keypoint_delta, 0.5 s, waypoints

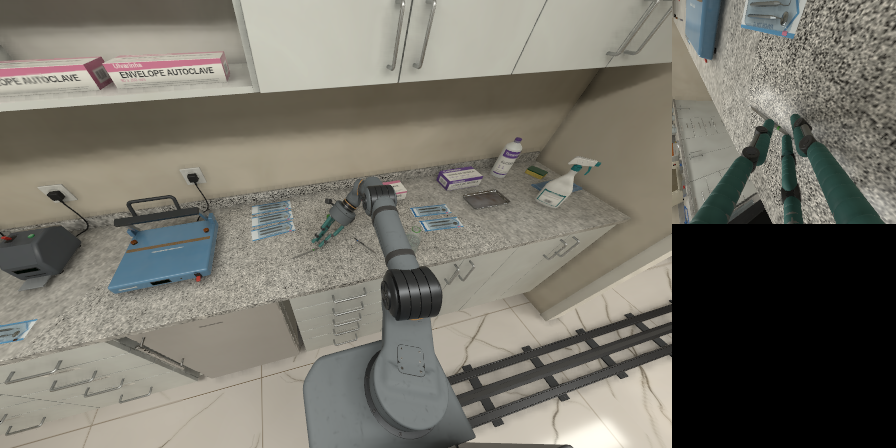R -79 762 629, -63 71 -32, -6 37 93, 31. Camera 791, 0 72 69, 100 0 0

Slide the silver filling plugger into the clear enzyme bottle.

R490493482502499495500502504
